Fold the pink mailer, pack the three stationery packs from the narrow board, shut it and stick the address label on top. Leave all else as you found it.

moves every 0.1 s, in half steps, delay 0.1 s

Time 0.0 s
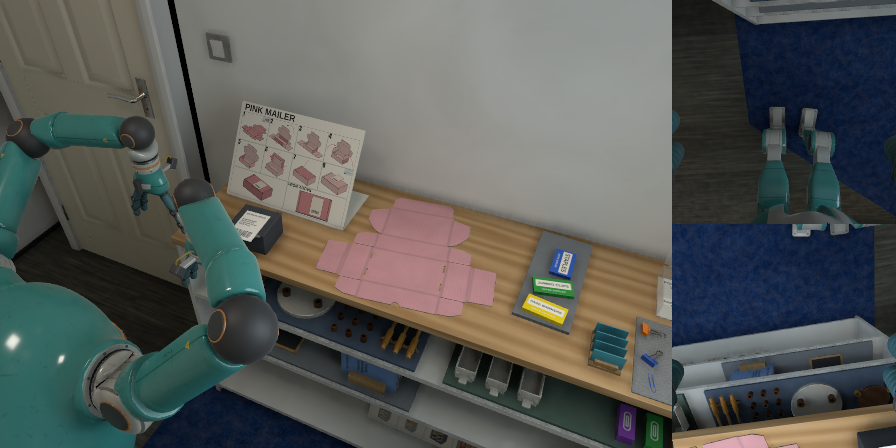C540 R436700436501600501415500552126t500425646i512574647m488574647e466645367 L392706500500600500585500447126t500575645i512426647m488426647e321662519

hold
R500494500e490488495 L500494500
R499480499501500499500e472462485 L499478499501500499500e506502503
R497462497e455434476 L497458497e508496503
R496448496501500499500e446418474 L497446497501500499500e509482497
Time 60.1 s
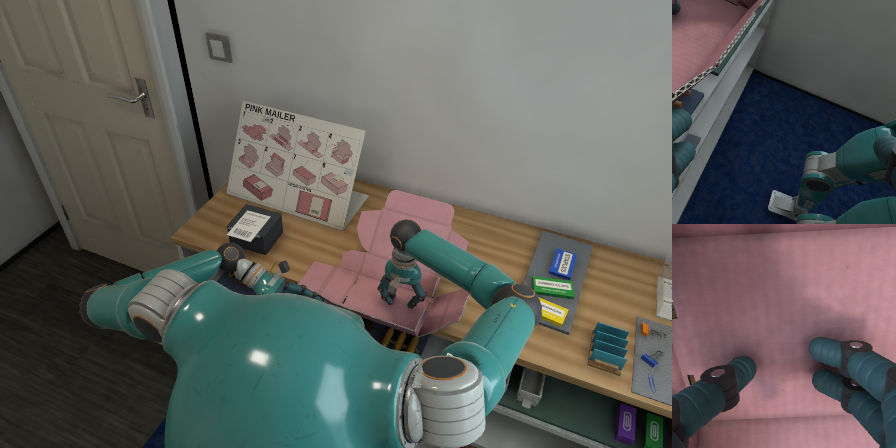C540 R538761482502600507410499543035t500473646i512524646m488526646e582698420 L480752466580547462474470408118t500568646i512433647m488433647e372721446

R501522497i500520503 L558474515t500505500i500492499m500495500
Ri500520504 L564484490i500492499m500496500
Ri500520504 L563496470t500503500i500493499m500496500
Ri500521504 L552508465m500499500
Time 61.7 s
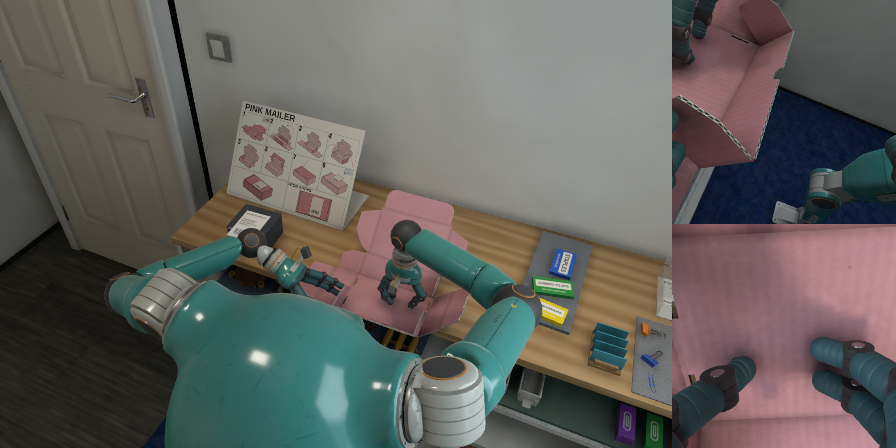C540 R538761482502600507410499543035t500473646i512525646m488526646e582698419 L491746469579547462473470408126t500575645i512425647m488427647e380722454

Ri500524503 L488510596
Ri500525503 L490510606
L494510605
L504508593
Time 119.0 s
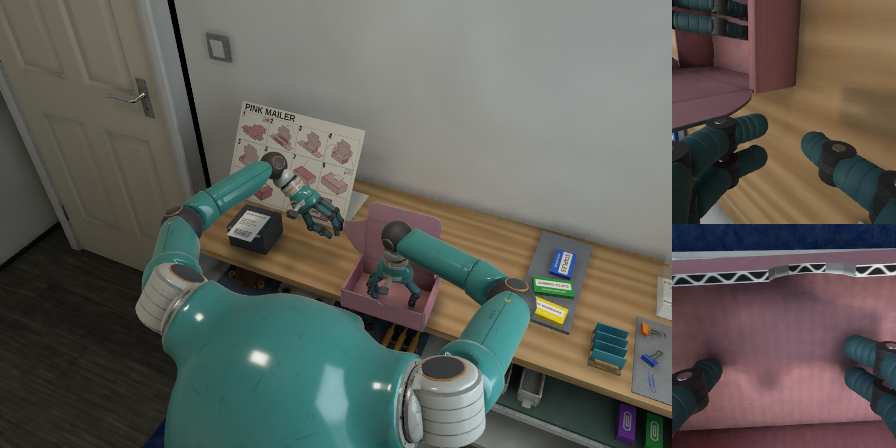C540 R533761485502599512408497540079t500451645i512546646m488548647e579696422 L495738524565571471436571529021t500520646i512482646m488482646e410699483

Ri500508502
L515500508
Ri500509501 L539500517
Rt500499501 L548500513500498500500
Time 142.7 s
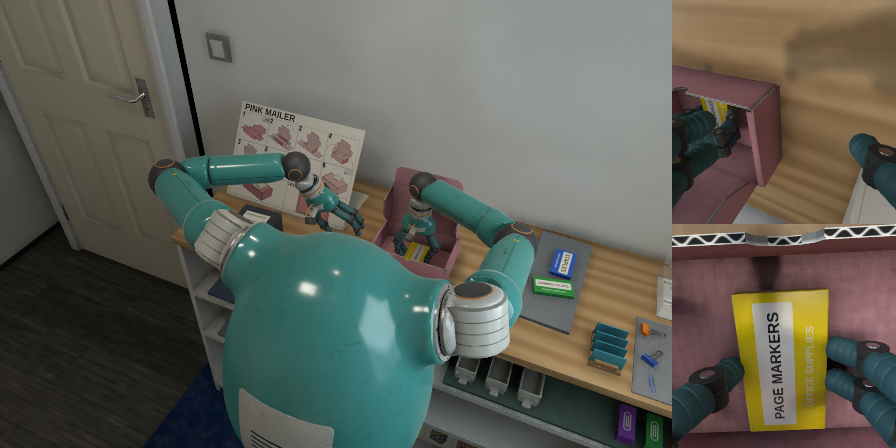C540 R552761524499600500410499543051t500466645i512534647m488534646e592696461 L502734521549587504421542546085t500551646i512449646m488449647e399685510

Ri500501500m500501500
Rt500499500i500502500m500502500
Rt500498500i500503500m500503500
Rt500498500i500504500
Rt500495500i500505500m500504500
hold
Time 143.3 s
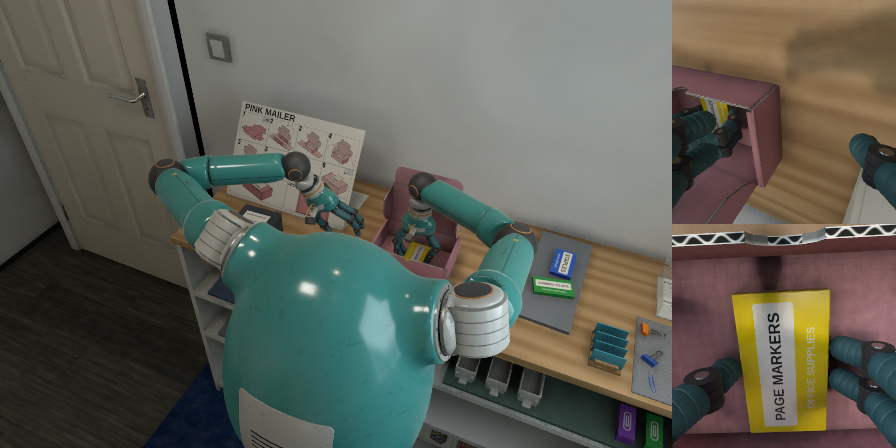C540 R552761524500600500410500543056t500464645i512537646m488537646e591696461 L502734521549587504421542546085t500551646i512449646m488449647e399686510

Rt500496501i500502500
hold
hold
hold
R500470500t500499500i500501500m500501500
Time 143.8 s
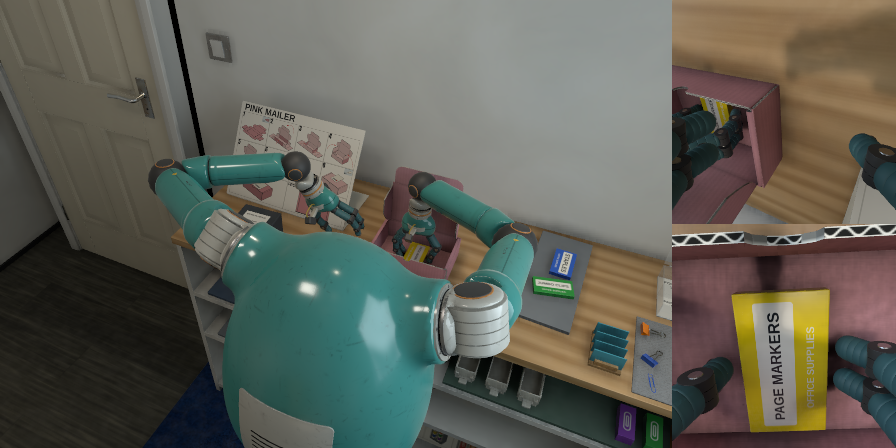C540 R552761524500600500410500543065t500458646i512541646m488540646e591696461 L502734521549587504421542546085t500551646i512449646m488449647e399685510

R499438498t500498500i500502500m500502500
R501424497e514456502
R499432489t500497500i500503500m500503500
R500442478t500498500
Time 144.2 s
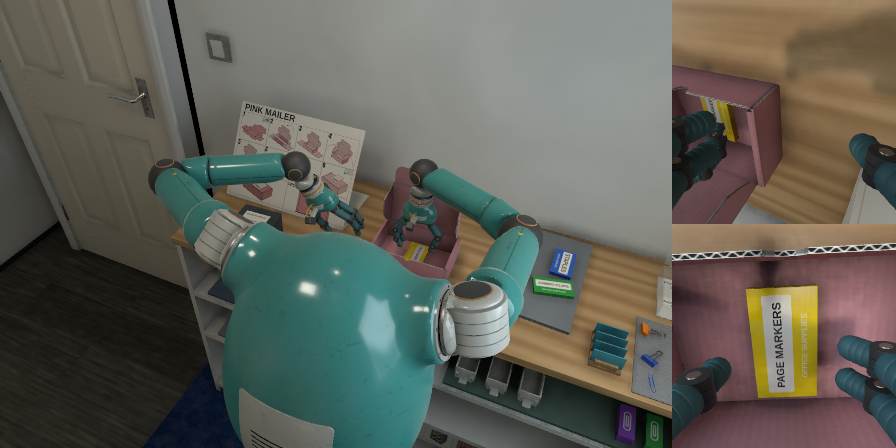C540 R552751524500600500410500543068t500457646i512542646m488541646e593691462 L502734521549587504421542546085t500551646i512449646m488449647e399685510

R501456462
R517470443
R535478430
R553488430
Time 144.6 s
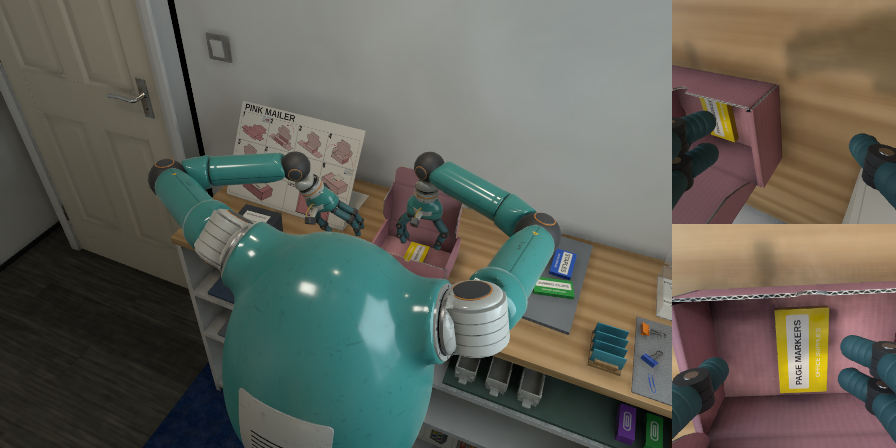C540 R554740514500600500410500543071t500455646i512544646m488543646e600686458 L502734521549587504421542546085t500551646i512449646m488449647e399685510

R567492437498502501500
R581496443
R589498446
R594498450
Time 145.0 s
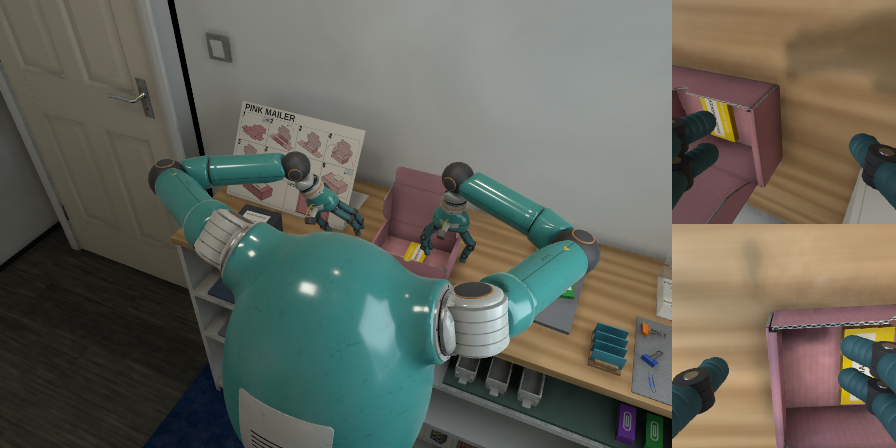C540 R569738501500600500410500543071t500455646i512544646m488543646e615686445 L502734521549587504421542546085t500551646i512449646m488449647e399685510

R597500458e550482425
R602500471500502500500
R604502485
R604504499
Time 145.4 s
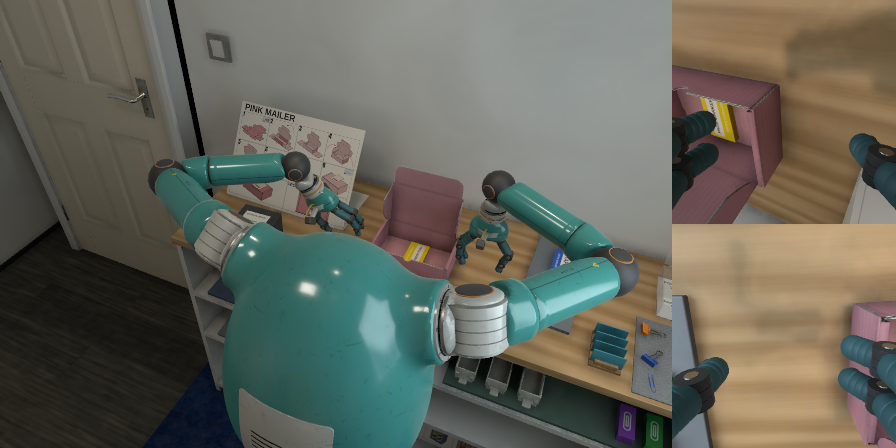C540 R588738493500600500410500544071t500455646i512544646m488543646e626683429 L502734521549587504421542546085t500551646i512449646m488449647e399685510

R604504508
R604502517499502498500
R605504520
R603506526
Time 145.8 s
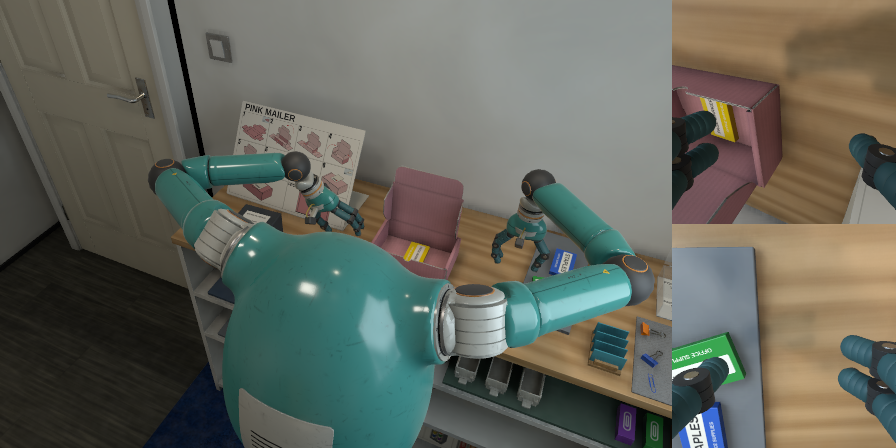C540 R610739494500600500410500545071t500455646i512544646m488543646e629681422 L502734521549587504421542546085t500551646i512449646m488449647e399685510

R602504531
R601504535
R598504537502502499500
R590504539
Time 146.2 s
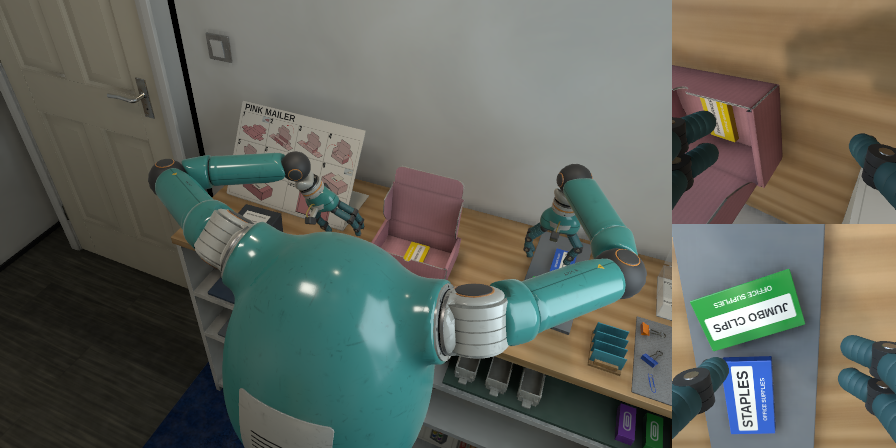C540 R635740501499600500411500545071t500455646i512544646m488543646e627681426 L502734521549587504421542546085t500551646i512449646m488449647e399685510

R577504540
R546502527
R514500511
hold
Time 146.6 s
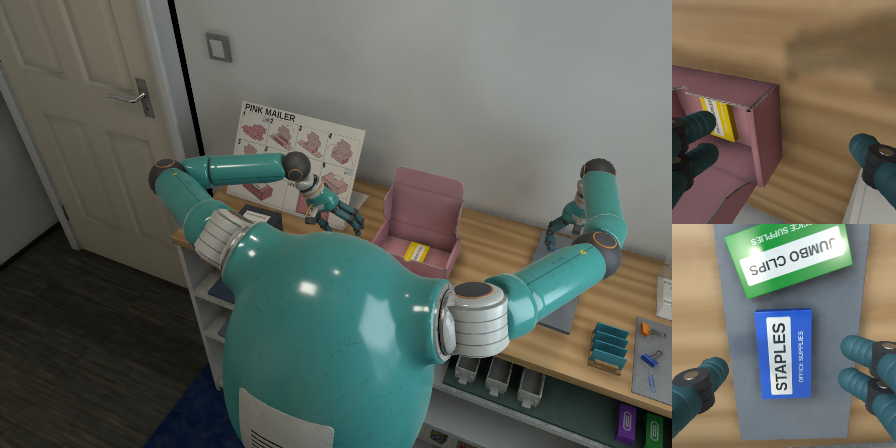C540 R648741507499600500411499546071t500455646i512544646m488543646e621681438 L502734522549587504421542545085t500551646i512449646m488449647e399685510

R500500500
R501504502t500501500i500499500m500499500
R503528505505502496500
R504554509509502496500t500502500i500498500
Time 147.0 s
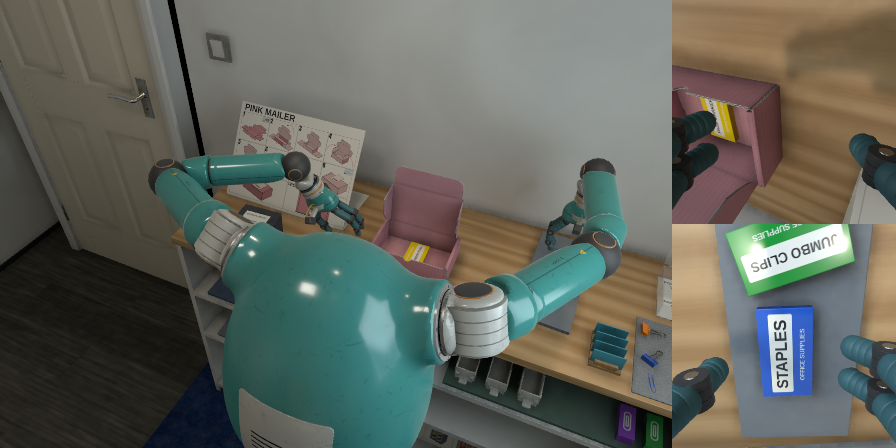C540 R649741507500600501411500546071t500455646i512544646m488543646e621681438 L502734521549587504421542546085t500551646i512449646m488449647e399685510

R505564511509502496500t500504500i500497500m500497500
R505558511507500497500t500502500
R503550510t500504500i500496500m500496500
R503542507t500501500i500499500m500499500
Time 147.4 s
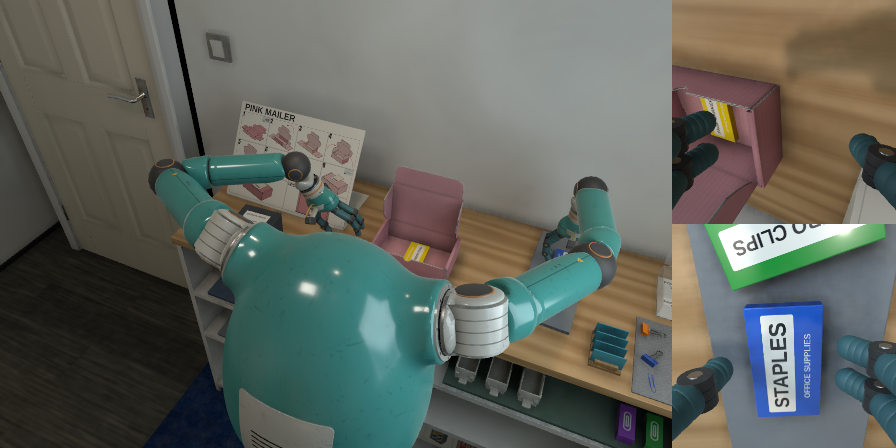C540 R650753509503600506412500547066t500458646i512541646m488541646e620688437 L502734521549587504421542546085t500551646i512449646m488449647e399685510

R501524506
Rt500499500
hold
Rt500502500i500497500m500498500
Rt500505499i500496500m500496500
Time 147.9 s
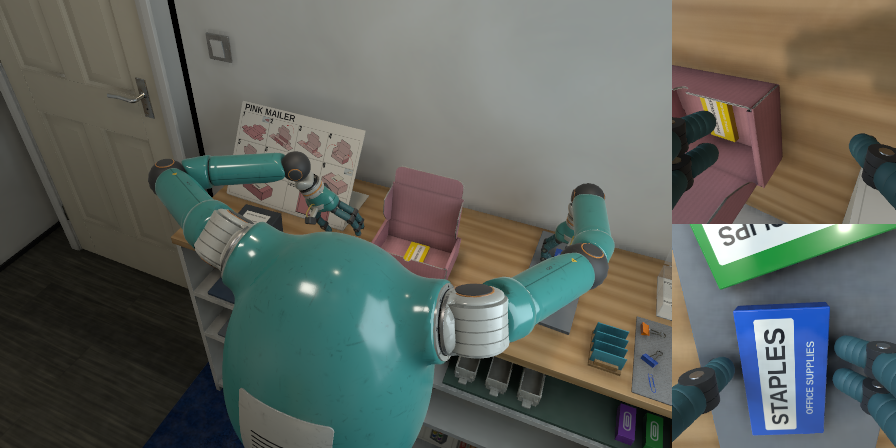C540 R650759510503600506411500546064t500459646i512540646m488540646e618690439 L502734521549587504421542546085t500551646i512449646m488449647e399685510

Rt500502500i500498500m500498500
Rt500506500i500495500m500495500
Rt500503500i500497500m500497500
Rt500505500i500496500m500496500
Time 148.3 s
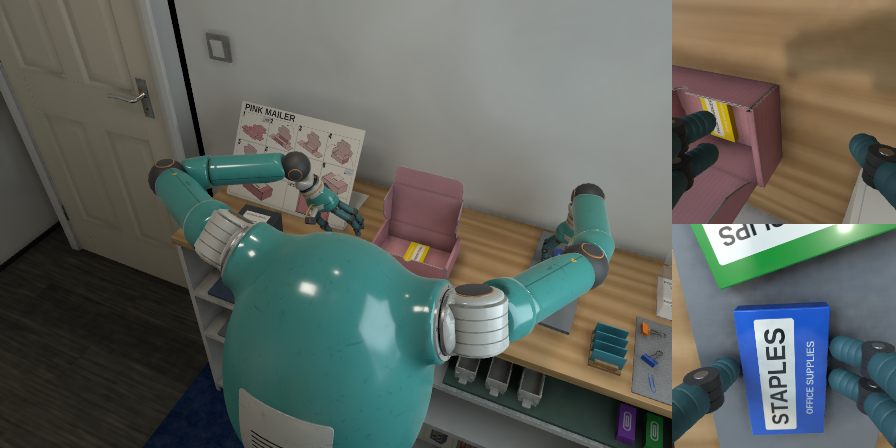C540 R650759510503600506411500546055t500464645i512536647m488536646e618690439 L502734521549587504421542546085t500551646i512449646m488449647e399685510

Rt500512498i500491499m500491499
Rt500521495i500484497m500484497
Rt500524493i500481496m500482496
R500488500m500482496
R499474498t500524492i500480495m500480495e508480494
R498458496e514472489
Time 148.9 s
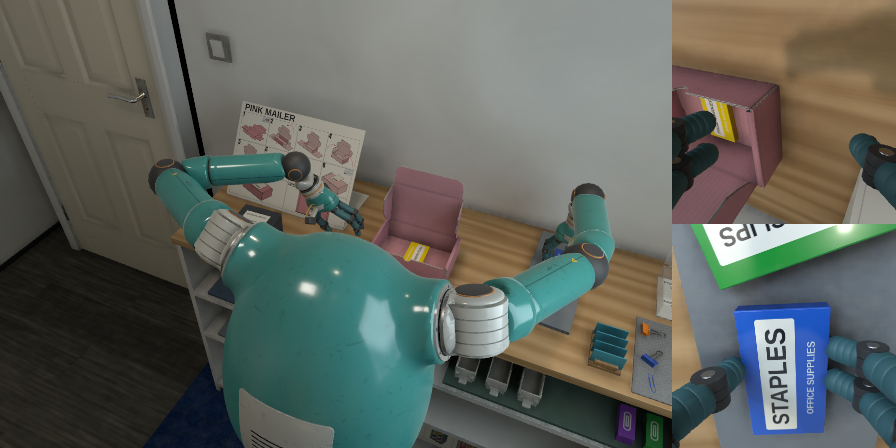C540 R650758510503600506411500546049t500467645i512534647m488534646e618690439 L502734521549587504421542546085t500551646i512449646m488449647e399685510

R499450494t500524493
R496450491
R497452493
R497470495
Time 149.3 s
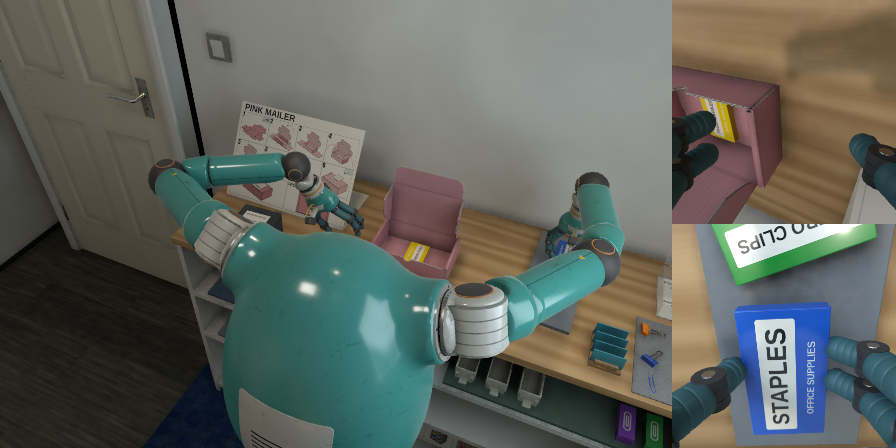C540 R650748509503600506411500546049t500468645i512534646m488534646e621684436 L502734521549587504421542546085t500551646i512449646m488449647e399686510

hold
R500500500
hold
hold
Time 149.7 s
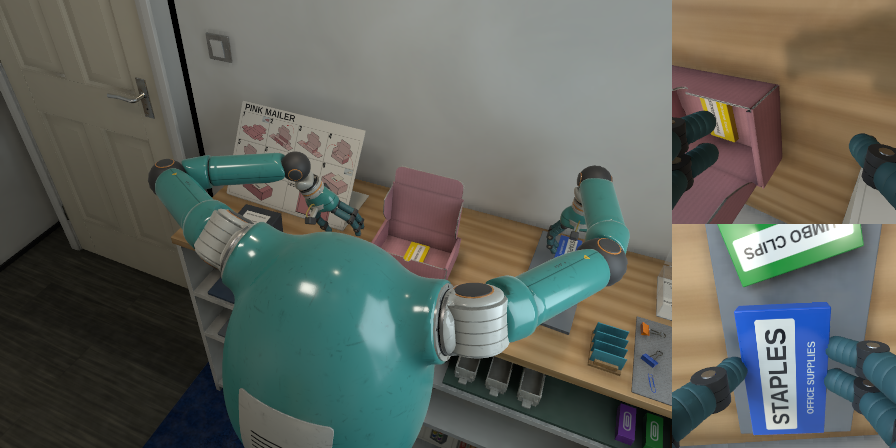C540 R649744509503600506411500546049t500468645i512534646m488534646e622683435 L502734521549587504421542546085t500551646i512449646m488449647e399685510

hold
R473494482
R447488463
R427484449
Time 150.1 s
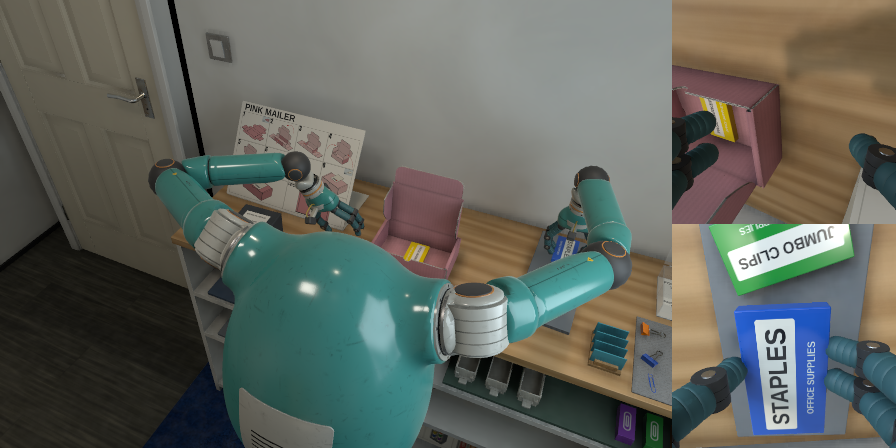C540 R647744508503600506411500546049t500468645i512534646m488534646e624683432 L502734522549587504421542545085t500551646i512449646m488449647e399685510

R414484446499498503500
R406486448
R401488452e516486459
R397490461
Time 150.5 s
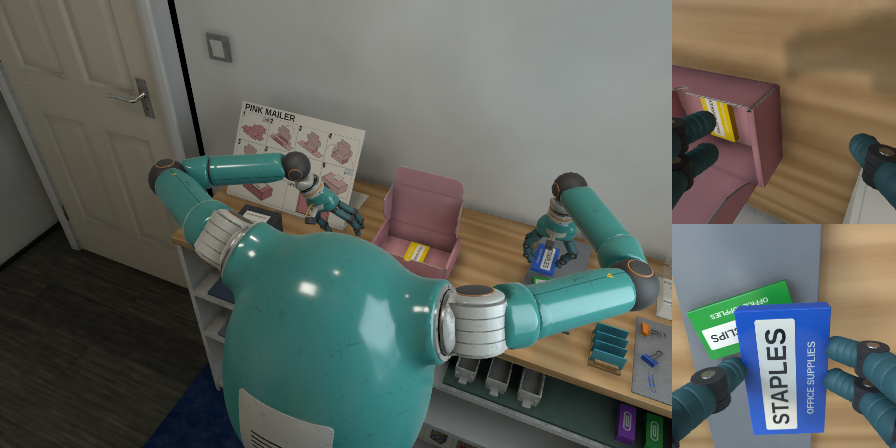C540 R630740497503600507411500546049t500468645i512534646m488534646e630681419 L502734521549587504421542546085t500551646i512449646m488449647e399685510

R397492470498498501500
R394494478
R391496486
R393498494
